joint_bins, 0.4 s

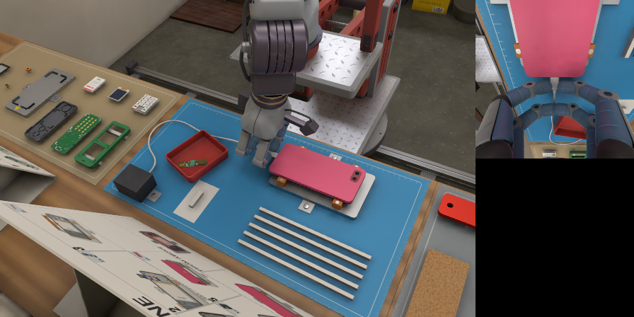R joints -26 20 124 -14 41 35, 706 143 829, 0 -18 -98, 100 3 -1, 6, tips 19 -11 131, 18 12 131, -18 5 129, -18 -5 129. Torso joints 294. Camera 1123 429 1404, -50 -42 -76, -52 84 -12

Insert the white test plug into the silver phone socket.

130 127 129 128 127 127 11 129 112 141 127 152 149 128 148 146 128 107 146 128
